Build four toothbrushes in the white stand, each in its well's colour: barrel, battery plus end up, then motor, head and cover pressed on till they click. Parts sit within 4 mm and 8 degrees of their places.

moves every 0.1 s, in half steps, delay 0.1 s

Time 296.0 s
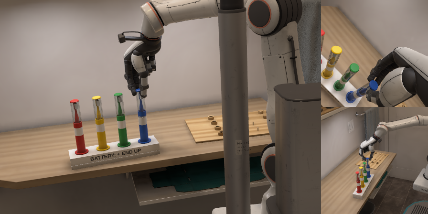C519 R477610611501600500454500589019t520545676i534586678m509586678r486561580l469559572e564539505

Rt502512497m500494497
hold
R502500499t503515496i499492498m500492497l500500501
R502506499t504527491i498486495m499487494r500499501
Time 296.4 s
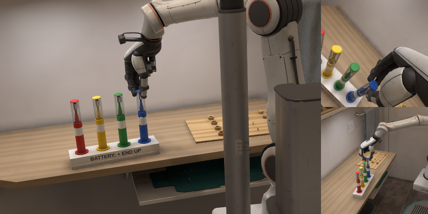C519 R477610611500600500454500589019t520545676i534586678m509585678r486561580l469559572e564539505

R503514497t504536486i497482493m499483492
R505520496t504536486
R505526496i496482494r500501499
R505532496l501500499
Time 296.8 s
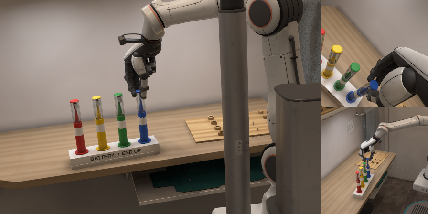C519 R477610611500600501454499589017t520546676i534585677m509584677r486560581l469559573e564539505

R503538497m499483493
hold
hold
hold
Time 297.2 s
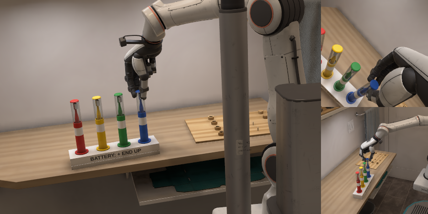C519 R477611611499600502454498589017t520547676i534585678m508585677r486561580l469559572e564539505

R505526498
R504516498t504527491i498486496m500487495
R503510501t501509498i499495499m500495499
R503504501t500499500i500501500m500501500
R502502499
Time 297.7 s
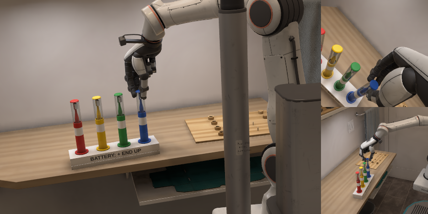C519 R477611611500600501454499589018t520545676i534586678m508585678r486561580l469559572e564539505

Rt500499499i500502499m500502499
Rt500499500i500502500m500502500
R504498498t500499500i500503500m500502500
R504482498t501492500i499509500m500510500r500497504l501498504
